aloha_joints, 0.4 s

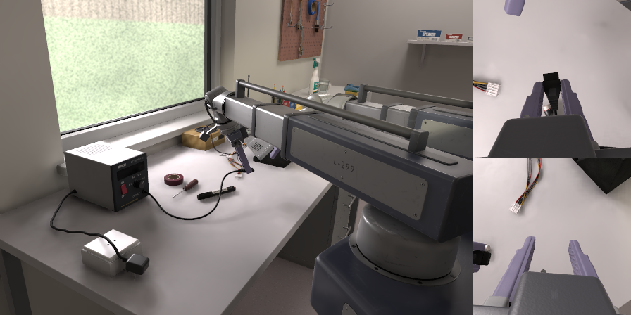R joints -17 50 85 0 -56 21, 690 25 107, 54 16 -83, -1 -98 -20, 44. L joints 7 106 132 23 -96 -103, 671 153 86, -5 -40 -91, -99 13 0, 22. Torso joints 564. Camera -264 565 494, 87 -35 -35, -36 -93 3
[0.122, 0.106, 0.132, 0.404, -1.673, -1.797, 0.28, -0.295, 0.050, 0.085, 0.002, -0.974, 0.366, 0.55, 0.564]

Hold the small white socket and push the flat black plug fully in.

[0.120, 0.107, 0.133, 0.395, -1.664, -1.770, 0.00, -0.296, 0.055, 0.090, 0.011, -1.004, 0.377, 0.55, 0.565]
